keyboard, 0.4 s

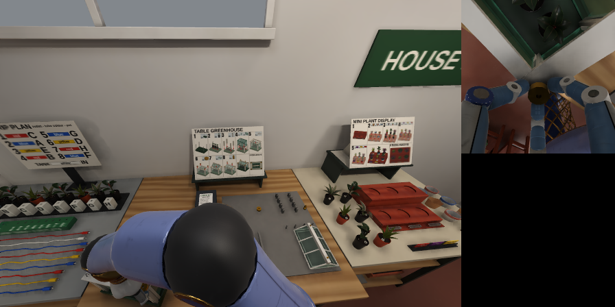R -276 624 147, 0 100 0, 97 0 22, 26, tips 0 -21 147, 20 10 147, -17 9 147. Base. Camera 805, 0 58 81, 100 0 0

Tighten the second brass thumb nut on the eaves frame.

> q47 z6 thumb 0 -1 0 middle -3 2 0
